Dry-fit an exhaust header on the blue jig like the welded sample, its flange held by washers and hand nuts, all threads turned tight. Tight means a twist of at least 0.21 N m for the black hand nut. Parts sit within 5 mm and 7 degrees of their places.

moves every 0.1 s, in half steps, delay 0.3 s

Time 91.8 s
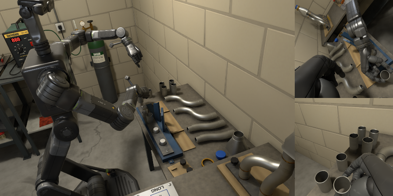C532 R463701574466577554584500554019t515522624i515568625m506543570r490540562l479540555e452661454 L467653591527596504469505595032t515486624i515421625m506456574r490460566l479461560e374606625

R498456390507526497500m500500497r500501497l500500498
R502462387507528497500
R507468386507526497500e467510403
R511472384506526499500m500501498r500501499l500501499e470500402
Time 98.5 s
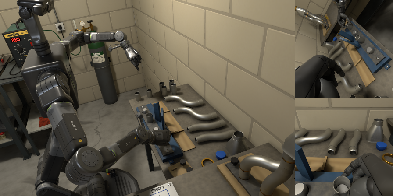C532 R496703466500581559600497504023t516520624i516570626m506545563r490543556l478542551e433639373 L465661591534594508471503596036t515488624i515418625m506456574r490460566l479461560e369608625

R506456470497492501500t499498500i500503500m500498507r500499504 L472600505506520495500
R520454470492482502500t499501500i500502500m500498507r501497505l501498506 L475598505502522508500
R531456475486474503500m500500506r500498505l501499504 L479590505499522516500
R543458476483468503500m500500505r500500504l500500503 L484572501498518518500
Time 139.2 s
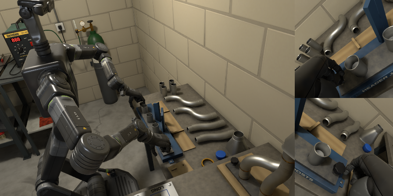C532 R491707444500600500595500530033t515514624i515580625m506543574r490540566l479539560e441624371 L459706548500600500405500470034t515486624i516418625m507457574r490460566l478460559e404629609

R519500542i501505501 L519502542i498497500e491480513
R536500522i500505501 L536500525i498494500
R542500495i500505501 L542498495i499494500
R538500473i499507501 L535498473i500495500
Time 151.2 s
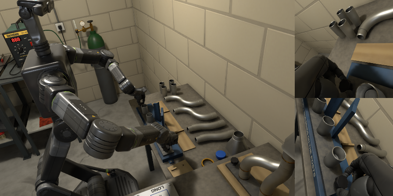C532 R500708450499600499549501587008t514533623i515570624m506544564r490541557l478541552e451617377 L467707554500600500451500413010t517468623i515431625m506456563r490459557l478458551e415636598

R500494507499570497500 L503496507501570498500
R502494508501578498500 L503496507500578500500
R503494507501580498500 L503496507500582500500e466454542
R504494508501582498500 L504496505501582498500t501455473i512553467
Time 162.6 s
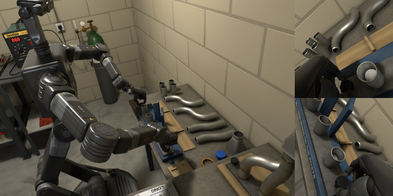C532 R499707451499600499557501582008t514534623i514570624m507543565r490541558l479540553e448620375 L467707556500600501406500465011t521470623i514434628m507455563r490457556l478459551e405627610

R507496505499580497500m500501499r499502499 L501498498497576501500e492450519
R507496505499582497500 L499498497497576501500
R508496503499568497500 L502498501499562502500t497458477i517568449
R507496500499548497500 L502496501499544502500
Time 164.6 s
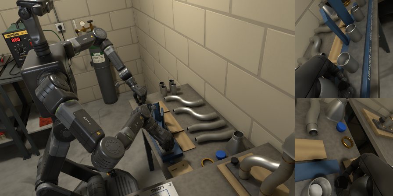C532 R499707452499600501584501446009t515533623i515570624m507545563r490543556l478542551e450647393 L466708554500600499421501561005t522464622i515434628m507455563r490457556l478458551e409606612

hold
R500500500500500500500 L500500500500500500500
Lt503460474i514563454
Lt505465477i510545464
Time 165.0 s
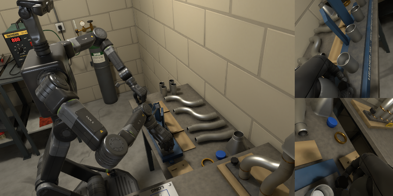C532 R499707452500600500580501440009t515533623i515570624m507545563r490543556l478542551e451647394 L466708554500600499421501561005t521465622i516435628m507455563r490457556l478458551e409606612

Li511546461
L515498513t505465477i511545462
Rt505527488i506465488 Lt504467480i509542467r500500501
Rt500503499i500496499 Lt501485493i504521487m500501504r500502504l500501501
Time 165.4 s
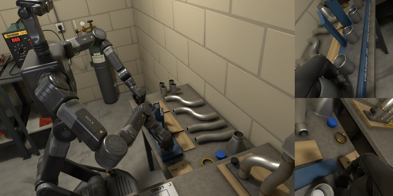C532 R499707453500600501580500440009t515534623i515571625m507545563r490543556l478542551e451647394 L464708553499600497421501562000t517459620i518452624m507455563r490457556l478458551e409606612

Rt500499500i501501500 Lt499512502i499490500m500502508r500504505l501501504
Rt499500500i500503500 Lt498524503i497471502m500500507r500502508l501502505
Rt499500499i500503500 Li497469503m500500506r500501506l501502507
Rt500499499i500503500 Li496467503m500499505r500500504
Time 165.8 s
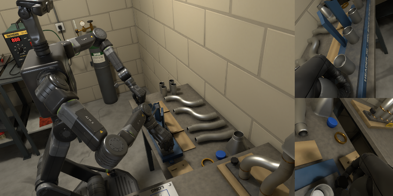C532 R499707452500600501580500440011t515532624i514571625m507545563r490543556l478542551e451647394 L464708552499600497422501562000t517461621i518453624m507456565r490458558l478458552e409606612

Rt500490500i500507500m500499504r500499502l500499501 Li499486500r500500502l500501503
Rt500485500i500505500m500499506r500498506l501498505 Lt500501501i500499500
Rt500488501i500502501r500499504l501497505 Li500504500
R498496499t500495501i500498501m500500506r501497505l501499504 Li500505500
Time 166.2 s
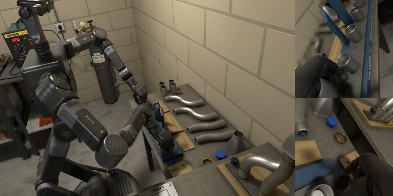C532 R499708452500600500580501440015t515530623i515575625m507545563r490543556l478542551e451647394 L466708554500600498421501561029t515483624i515421626m507456573r490460565l479461559e410606612

Ri500497501m500500506r501498504l500500503 Lt500499500
Ri500497500l500500503 Lt500498500i500502500
R500496500498484499500r500500502l500500502 L500498500502484501500
R502496497498446499500r499501502l501499502 L502496504503452499500t500499500e455560520
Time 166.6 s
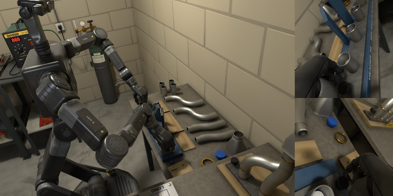C532 R499708452500600500580501440029t515517624i514578626m507544570r490540562l478540556e451647394 L466708554500600499421501561029t515483624i515423626m507456574r490460566l478461559e409606612

R505494493500412500500 L504496508503422499500
R502494494500394500500 L503494509501408498500e459582506
R499496497502388501500 L502496504501404498500e489570488
R498498499502386501500 L500498500501404498500
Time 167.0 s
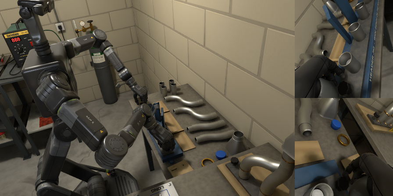C532 R500708452500600499591500460027t515518624i515576626m507544574r490540565l479539559e449642387 L466708555499600500410500544027t515482624i515424626m507456574r490460566l478461559e403615615

R500498500503394499500 L499498497501418498500
R500498500503410499500e501446477 L498498499500452500500
R500496500503426499500
R499496502503436499500t500502500i500497500 L499500502500496500500t500499500i500503500
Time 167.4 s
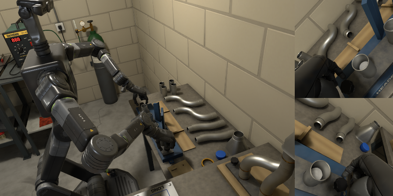C532 R500707451499600499594501533027t515518624i515576626m507544574r490540566l479539559e445629376 L467707556500600500402500481026t515482624i515424626m507456574r490460566l478461559e402628611

R499496502503442499500t500505500i500494500e525460505 L499500502500488500500t500495500i500507500e512502493
R500496500500446500500 L499500502500472500500
R501496498500450500500t500505500i500494500 L500498500500462500500i500507500
R499498502500450500500t500504500i500494500 L498498499500458500500t500496500i500507500
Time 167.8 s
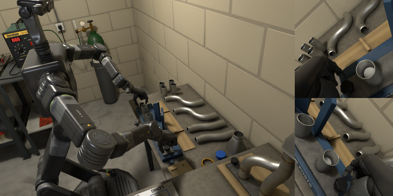C532 R500707452500600500566500575026t515519625i515574626m507544574r490540566l479539559e448621375 L467707555500600500406500466025t515481624i515426626m507456574r490460566l478461559e404629610

R499498502500456500500t500504500i500494500 L498498499500464500500t500496500i500507500
Rt500505500i500498500 L497500501t500496500i500502499
R494498501500490500500t500505500 L497500501500494500500t500499500i501504499
Rt500502500 Lt501483495i503521493m500500499r500500499l500500499
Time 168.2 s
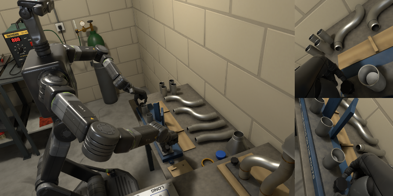C532 R500707451500600499537500593017t515524625i514569626m507544574r490540566l479539559e452618377 L467707555500600499417500444016t515476624i515433626m507456574r490460566l478461559e407634606

Rt502516495i504479494m500500499r500500499l500500499 Lt504464485i507539482m500500497r500500497l501500498
Rt505535485i508460482m500500497r500500497l500500498 Lt507449470i512551465l501500497
Rt507546474i511450469l501500497 Lt507450471m500500497r500500497
Rt508549470i512449465m500500497r500500497 Li512551465m500500497r500500497l501499497
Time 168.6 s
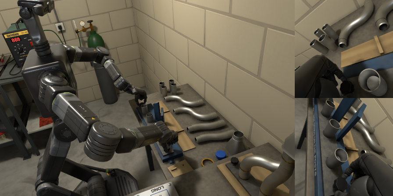C532 R500707451500600500530500595014t515528625i514569626m507544574r490540566l479539559e452619378 L467707555500600500421500439013t515474624i515435626m507456574r490460565l478461559e408634605

Rt508547471i512450467m500500497r500500497l501501497 Lt506453472m500500497
Rt508544474i512449468m500500497 Lt506455473i512554465m500500497r500500497l500500498
Rt508544473i513446465m500500497r500500497l500500498 Li513555464m500500497r500500497l500500498
R500494507500502500500t508543474m500500497r500501497l500500498
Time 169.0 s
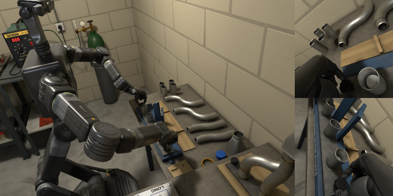C532 R500707451500600499530501595010t514532623i515569625m507544570r490540562l479539557e452619378 L467708555500600500421500439010t516469623i515432625m507456570r490460561l479460555e408634605

R500496507500516500500m500500497l500500498 L502496504500514500500t506456474m500500497r500499498l500499498e500484507
R498496506500534500500e493494493 L502496504500532500500
R498494506501548498500i513445467m500500497r500501498l500501498e485506490 L502496504500546500500m500500497
R498496506501554498500 L503496502500552500500r499499499l500499499
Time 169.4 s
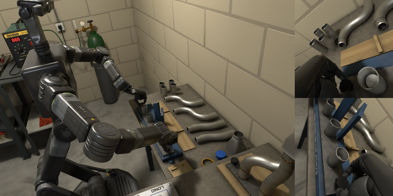C532 R500708451500600499531501595009t515533623i514570624m507544566r490540559l479540554e452619377 L466708555500600500420500440010t515469623i515432625m507456567r490460558l479460553e408634605

R500496507501556498500e473534489 L503496502498556499500
R503496507500558500500i513445466m500501499r500501499l500501499 L504496501498558499500
R503496507500566500500e475548497 L504496498498564499500t499456475m500499499r500499499l500499499
R504496505501576498500 L503496502500572500500
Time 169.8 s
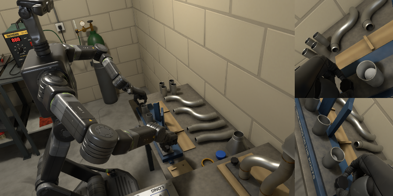C532 R499708451500600499559501581009t514533623i514570624m507544563r490541557l478541552e448621375 L466708556499600501406499466010t521469623i515432625m507456564r490459557l478459552e404628610

R504494505501580496500 L503496502498576499500t498458475i513555463r500498499e495446518
R505494503499582497500 L503496502498578499500t495459476i513556463
R505494503499584497500 L504498505500580500500
R504494505501584498500 L504498515501574498500t498471480i511548469
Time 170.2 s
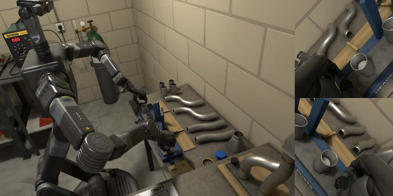C532 R499708451499600500588501547009t512533623i515570624m507545562r490542556l478542551e444630376 L466708555499600501400499509008t525466622i514432625m507455563r490458556l478458551e401621614

R504494505498582499500t513543474i512447468r499501500 L496498519500548500500t497485489i510544470
R504494505498582499500e522550556
R501492513499570497500t516541474i511453471 L496498517502504501500t496487491
R497496505500500500500t511525482 L497498505500500500500i510544470 B500500500
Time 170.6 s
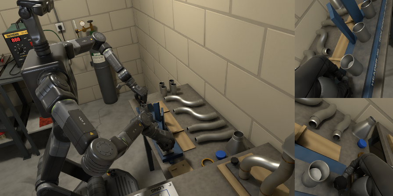C532 R500708450499600500600501493004t509536622i515565623m507545562r490542556l478542551e445640383 L467707553500600499418501557000t525441611i516443622m507455562r490457556l478458551e409607612

Rt510521485i509460473
Rt511522485 L494498505
R492496509t511523484 Lt496486490
Rt511524484i509461472 Lt496486489
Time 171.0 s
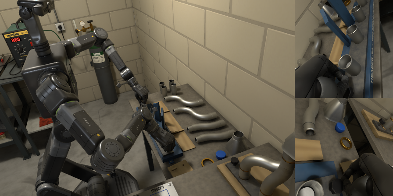C532 R501708448499600499595500468000t510554614i517553621m507545562r490543556l478542551e446642385 L468707553500600499421500561000t526441612i517445622m507455562r490457556l478458551e410606611

hold
Rt512524483 Lt495492493i507536477m500499498r500499498l500499498
Rt511524482i510461472 Lt495498497i506530484
Rt511523482i510462472r500501499 Lt494504501i504524490m500499497r500499498
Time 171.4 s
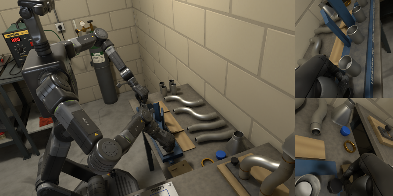C532 R501708448500600498596500471000t509554615i517552622m507546562r490543556l478542551e446642385 L468707553500600499421501561000t526441612i517446623m507455562r490457556l478458551e410606612

Rt505479508i499509505r501500500 Lt493509504i502516495r500499498l500499498
Rt505485508i500513506m499498512r501497510l501497509 Lt492515506i500508499m499499498
Lt492521507i499499502
Rt504492504i500507501 Lt492521507i499498502m500501502r499500501l501501502
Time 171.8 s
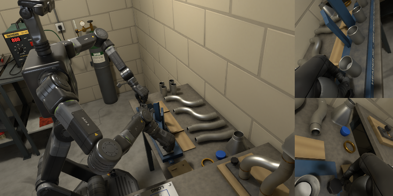C532 R501708448500600498596500471000t508553616i517551623m507546562r490543556l478542551e446642385 L468707552500600499421501561000t526447614i517447624m507454559r490456554l478457549e410606612

R499498502500500500500t504492504 L499500502500500500500t494505503i501513495m500502505r500501504l501503505
Rt505493504i499500499 Lt498486494i507533480m500502506r500502505
Rt505493502i500497499 Lt502468480i512547460r500501503
Rt504498500i500491498m500500499r499500499l500501499 Lt501466478m500500501l501500500
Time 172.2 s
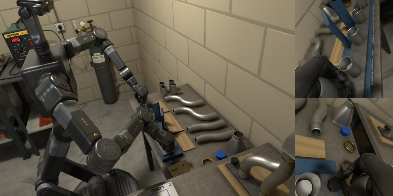C532 R500708448499600498596500471000t510543621i517564627m506544574r491540566l479539560e446642385 L468706552500600499421501561000t522454616i516445626m507455561r490457555l478457549e410606611

Rm500500497r499500498l500501498 Li511543463m500499499r500499499
Rt504500500i500494499r500500497l501500497 Lt497475482i510540466r500499498l500499499
Rt505501501i500497499m500500497r500500497l501500497 Lt496478484i509538468m500500498
Rt504501501m500500497 Lt496479484i509537468
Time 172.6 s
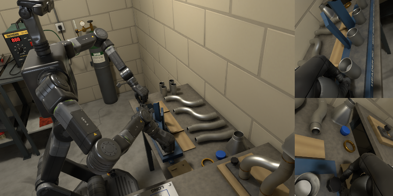C532 R501708447499600498596500471000t511539622i517556625m506544573r490540565l479539559e446642384 L468707551500600498421501561000t527444614i518453622m506455564r490458558l479459552e411606611

Rt504500501i500500499r500501499 Lt499483487i508534471m500500499
Rt504495501i499505500m501500500r500500501l500500501 Lt496499499i503518487m500500502r500501502l500501501
Rt504489501i499511501m500500502r500500502l500500502 Lt492524510i497489501m500501508r500502506l501501504
Rt503487501i498513501r500501503 Lt491536513i495473504m500501507l501502505
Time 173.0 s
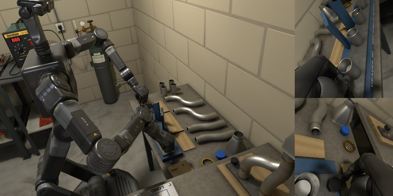C532 R501708447499600498596500471000t511539623i517554624m506544569r490540562l479539556e446642384 L468706551500600498421502561000t529441612i518455621m506455563r490457556l478458551e411607611

Rt504488501i499510501m500500502r500500502l500500502 Lt491534511i494470505
Rt503492501m500500502r500500502l500500502 L500500507t492524506i495479503m500500502r500500502
Rm500500502 Lt490515503i498493501m500500502r500500502l500500502
Rm500500502 Lt491506500i499500500m500500502r500500502
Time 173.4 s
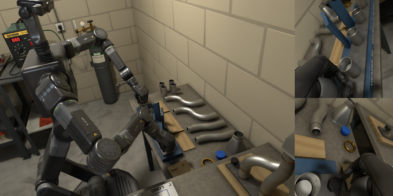C532 R500707448499600498596500472014t514527624i515566625m506544572r490541565l479539558e446642385 L468706552500600498421501561006t526466623i515434624m506456570r490459562l479460556e410606611

Rt500501500 Lt490501499i499502500m500500502r500500502l500500502
Rt500503500 Lt491497499m500500502r500500502l500500502
Lt494495499i499502500m500500502
Rt500503500 Lt496493499r500501501
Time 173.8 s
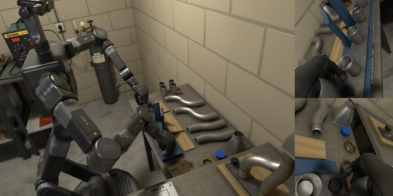C532 R501707448500600498596500471019t516522625i515568625m506544574r490540566l479539560e446642385 L468707553500600499421501561025t516482625i514427625m507456572r490459564l478460558e410606611

Rt499503499 Lt497491499l501501501
Lt498490499
Lt499489498
Lt499489498
Lt500488498
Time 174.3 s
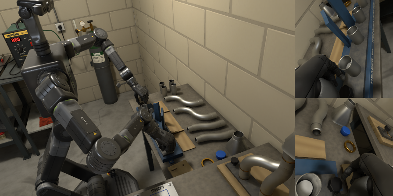C532 R500707448500600498596500471016t514525624i515568625m506544574r490540566l479539560e446642385 L467707553500600499421501561023t512480625i514428625m507456573r490460566l479461560e410606611

Lt500487498
Rt501502500
Lt501486497
Lt501486497
Lt501485497
Lt502485497
Lt502485497
Lt502484497
Rt502501500
Lt502483496
hold
Lt502483496
Lt502483496
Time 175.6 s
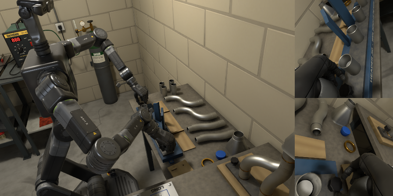C532 R500707448500600498596500471016t515525624i515568625m506544574r490540566l479539560e446642384 L467707554500600499421500561019t514477625i514428625m507456573r490460566l479461560e410606612

Lt502482496
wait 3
Lt502482495
Lt502481495
hold
Rt502501500 Lt502481495
hold
hold
Lt503481495
hold
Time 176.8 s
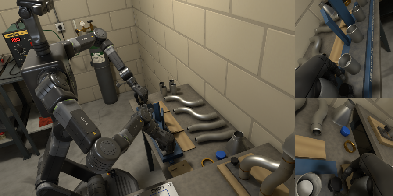C532 R500707448500600498596500471016t515525624i515568625m506544574r490540566l479539560e446642384 L467707554500600499421500561018t515476624i514428625m507456573r490460566l479461560e410606612

hold
hold
hold
Lt502480495
hold
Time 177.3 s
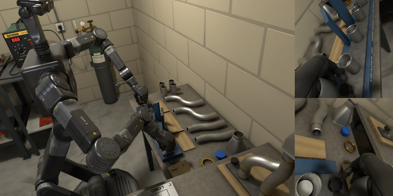C532 R500707448500600498596500471016t515525624i515568625m506544574r490540566l479539560e446642384 L467707554500600499421500561018t515475624i514428625m507456573r490460566l479461560e410606612

hold
hold
hold
R502500501t502497500i500504500 L506496495t501487496i499494500
R499500509t502492500i500507500 L503498499t501490497
